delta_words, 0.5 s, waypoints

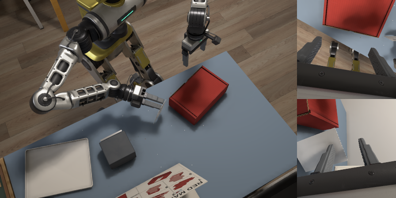R 9 1095 559, 94 20 -27, 19 -98 -6, 50. L 156 983 725, 5 100 -5, -69 0 -72, 100. Base. Camera 1235, -3 88 47, 100 4 0

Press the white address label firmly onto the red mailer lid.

R tipaway 0 L right 16 down 10 near 4 tipnear 1 cw 7 close 34 B500500500
